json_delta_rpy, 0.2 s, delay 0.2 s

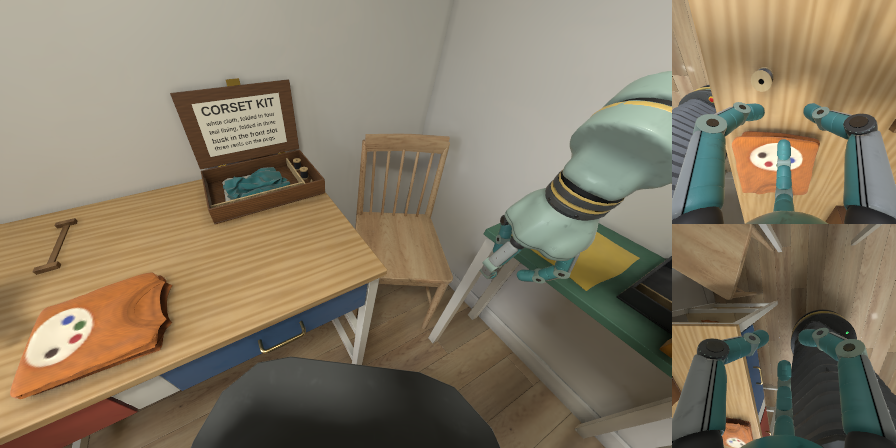R 388 -232 226, 17 0 -98, -98 0 -17, 40, tips 0 -28 147, 24 14 147, -24 14 147. L 187 717 108, 0 0 -100, 39 92 0, 51, tips 0 34 147, 29 -17 147, -29 -17 146. Base. Camera 103 13 549, 73 8 -68, 11 -99 0

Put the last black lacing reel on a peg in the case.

{"right": {"grip": 0.29}, "base": {"forward": -4.8, "left": 0.3, "turn_left": 0.8}}
